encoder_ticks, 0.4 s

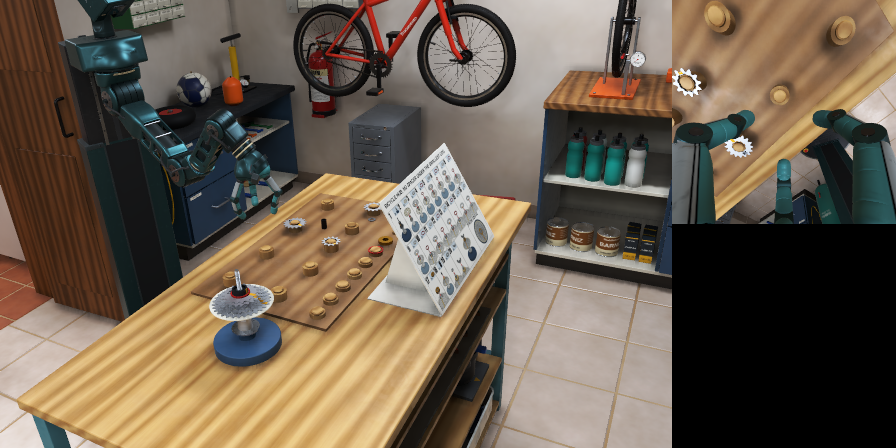R joints -11 54 83 17 -100 161, 627 143 149, 0 0 -100, -78 -62 0, 77, tips 0 -47 152, 41 23 152, -41 23 153. Torso joints 590. Base. Camera 2035 -516 849, -75 49 -45, 57 82 -7
1919,2665,2989,2245,912,3885,77,0,-47,152,41,23,152,-41,23,153,590,0,0,2048

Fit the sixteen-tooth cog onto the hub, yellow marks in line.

1920,2664,2992,2246,911,3886,78,0,-48,153,41,24,152,-41,24,153,590,0,0,2163
